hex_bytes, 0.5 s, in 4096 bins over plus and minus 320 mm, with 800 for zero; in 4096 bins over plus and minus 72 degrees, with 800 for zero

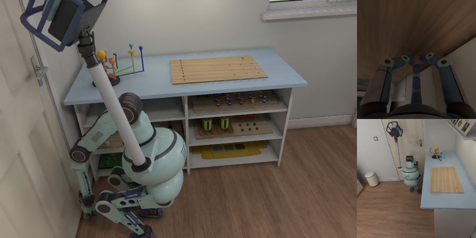R -645 1502 1240, -20 94 28, -98 -18 -10, 14, tips 0 -16 146, 13 8 146, -12 7 146. Base. Camera 1536, -3 54 84, 100 5 0

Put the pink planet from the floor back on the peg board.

7D77D36A4800800800FF180080C7FA7EE7F97F380D7F47F8800800800
